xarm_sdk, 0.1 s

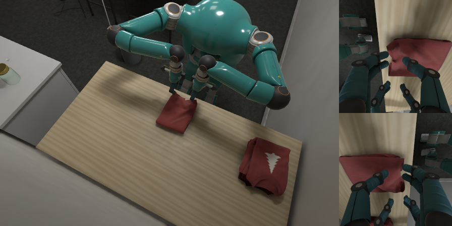R 394 -63 89, 8 7 -99, -100 1 -8, 29, tips 0 -24 146, 12 23 147, -12 22 147. L 390 40 91, 9 -7 -99, 100 -1 9, 29, tips 0 24 146, 12 -23 147, -12 -23 147. Base. Camera 924 146 950, -40 -19 -90, -44 90 1
right.set_servo_cartesian([393.8, -63.3, 89.1, -175.3, 3.8, -90.4])
right.set_gripper_position(198)
right.move_thumb(0.0, -24.1, 145.7)
right.move_index(11.5, 22.6, 146.9)
right.move_middle(-11.5, 22.1, 147.2)
left.set_servo_cartesian([390.2, 40.4, 91.3, 174.9, 4.2, 89.3])
left.set_gripper_position(199)
left.move_thumb(0.0, 23.9, 145.8)
left.move_index(11.5, -22.6, 147.1)
left.move_middle(-11.5, -22.6, 146.6)
base.move(0.0, 0.0, 0.0)

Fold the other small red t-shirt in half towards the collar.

right.set_servo_cartesian([395.4, -63.3, 89.5, -175.6, 3.8, -90.4])
right.set_gripper_position(199)
right.move_thumb(0.0, -24.2, 145.7)
right.move_index(11.5, 23.2, 146.9)
right.move_middle(-11.5, 22.2, 147.1)
left.set_servo_cartesian([391.8, 40.4, 91.7, 175.2, 4.2, 89.3])
left.set_gripper_position(200)
left.move_thumb(0.0, 24.0, 145.8)
left.move_index(11.5, -22.7, 147.0)
left.move_middle(-11.5, -23.1, 146.6)
base.move(-0.2, 0.0, 0.0)
